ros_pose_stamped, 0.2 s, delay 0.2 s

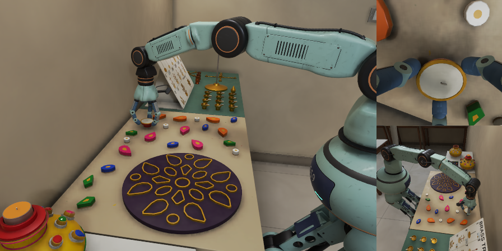R 612 -297 790, 0 0 -100, 1 100 0, 51, tips 0 -31 147, 30 18 147, -30 18 147. Base. Camera 350 611 1209, 10 -90 -43, -99 -12 3
pose: {position: {x: 0.6120, y: -0.2966, z: 0.7900}, orientation: {x: 0.004, y: 1.000, z: 0.002, w: 0.001}}
gripper: {position: 0.0510}
thumb: {thumb_x: 0.0000, thumb_y: -0.0312, thumb_z: 0.1475}
index: {index_x: 0.0300, index_y: 0.0177, index_z: 0.1470}
middle: {middle_x: -0.0298, middle_y: 0.0175, middle_z: 0.1469}
base: {forward: 0.0000, left: 0.0000, turn_left: 0.000}

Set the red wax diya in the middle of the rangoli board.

pose: {position: {x: 0.5917, y: -0.2583, z: 0.8322}, orientation: {x: 0.004, y: 1.000, z: 0.002, w: 0.001}}
gripper: {position: 0.0331}
thumb: {thumb_x: 0.0000, thumb_y: -0.0192, thumb_z: 0.1425}
index: {index_x: 0.0148, index_y: 0.0086, index_z: 0.1409}
middle: {middle_x: -0.0147, middle_y: 0.0082, middle_z: 0.1411}
base: {forward: 0.0000, left: -0.0001, turn_left: 0.000}
